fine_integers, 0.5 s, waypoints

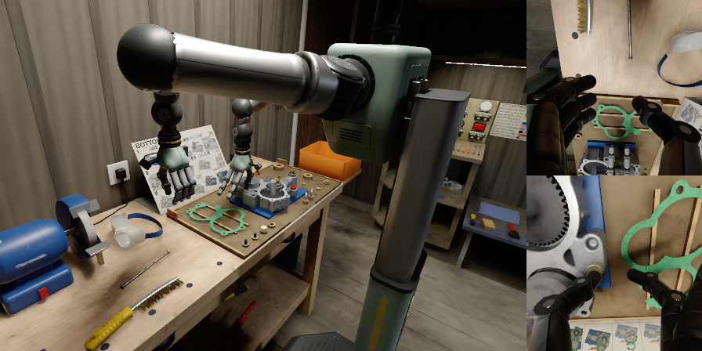R 484 37 115, 0 -2 -100, 0 100 -2, 30, tips 0 -25 145, 23 101 131, 0 23 146, -23 102 130. L 452 372 231, -1 0 -100, 100 -1 -1, 42, tips 0 31 144, 23 -30 146, 0 -29 146, -23 -29 146. Base. Camera -198 833 632, 54 -74 -40, -80 -60 4
48421,3712,11523,-62,31414,-295,2999,0,-2464,14487,2303,10072,13092,0,2305,14634,-2303,10192,12986,45234,37171,23075,-22245,-22125,111,4203,0,3077,14448,2303,-2962,14626,0,-2897,14630,-2303,-2933,14650,0,0,0

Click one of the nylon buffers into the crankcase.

48321,3721,12172,-74,31396,-135,2968,0,-2492,14487,2303,10340,12832,0,2380,14628,-2303,10405,12849,45103,37109,23182,-22245,-22125,75,4209,0,3147,14435,2303,-2938,14623,0,-2866,14624,-2303,-2913,14649,-3,-5,1
